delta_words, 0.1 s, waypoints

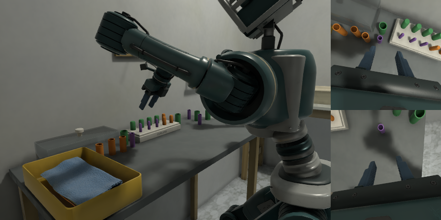R 277 161 1198, -20 97 15, 59 0 81, 47. L -79 159 893, -46 82 33, 59 1 81, 47. Base. Camera 345, 0 20 98, 100 2 0

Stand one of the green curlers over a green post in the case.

R right 1 tipaway 0 L right 1 tipaway 0 B501494448
